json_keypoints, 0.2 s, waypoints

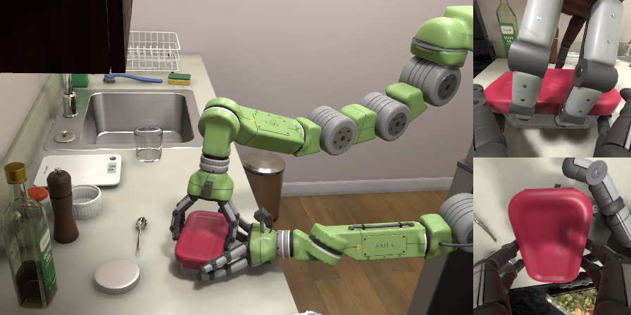R 748 -145 66, 19 16 -97, -80 60 -5, 91, tips 18 -54 147, 18 53 147, -18 53 147, -18 -55 147. L 736 -145 39, 79 -59 -17, -60 -80 0, 126, tips 18 101 127, 18 -103 128, -18 -81 143, -18 81 144. Camera 1100 555 680, -45 -76 -47, -87 48 7
{"right": {"points": [725.4, -164.7, 181.9, 792.1, -178.5, 68.5, 703.3, -111.7, 62.7], "thumb": [18.4, -54.4, 147.1], "index": [18.4, 52.9, 146.6], "middle": [-18.4, 52.7, 146.8], "ring": [-18.4, -54.5, 146.8]}, "left": {"points": [641.3, -74.3, 60.3, 692.8, -203.3, 39.5, 779.8, -86.0, 39.4], "thumb": [18.4, 101.0, 127.0], "index": [18.4, -103.4, 128.4], "middle": [-18.4, -81.1, 143.3], "ring": [-18.4, 80.9, 143.5]}}

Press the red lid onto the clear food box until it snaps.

{"right": {"points": [725.6, -164.1, 182.5, 792.0, -178.0, 68.9, 703.1, -111.3, 63.3], "thumb": [18.4, -55.6, 147.1], "index": [18.4, 54.1, 146.7], "middle": [-18.4, 53.9, 146.9], "ring": [-18.4, -55.7, 146.8]}, "left": {"points": [641.7, -74.8, 59.4, 693.0, -203.9, 38.6, 780.1, -86.6, 38.5], "thumb": [18.4, 101.5, 126.5], "index": [18.4, -103.3, 128.5], "middle": [-18.4, -63.4, 150.1], "ring": [-18.4, 67.2, 149.1]}}
